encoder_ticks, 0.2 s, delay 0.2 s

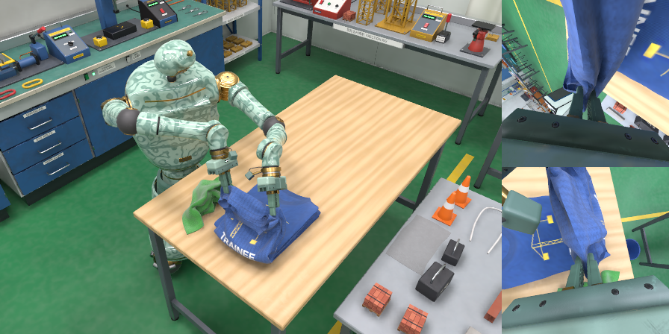R joints 129 2 -111 81 114 -82 76, 603 37 985, 47 0 -88, 41 -88 22, 8. L joints 88 20 -53 66 73 -82 -92, 772 139 981, 66 -22 -72, -28 81 -51, 9. Torso joints 222. Base. Camera 1654 -343 2033, -70 31 -65, 42 91 -1
3513,2065,789,2973,3342,1113,2912,8,3051,2270,1449,2798,2874,1111,1002,9,222,0,0,2048

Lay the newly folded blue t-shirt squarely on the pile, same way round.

3492,2015,778,2963,3327,1122,2953,5,3029,2308,1452,2818,2922,1070,997,2,222,0,0,2048
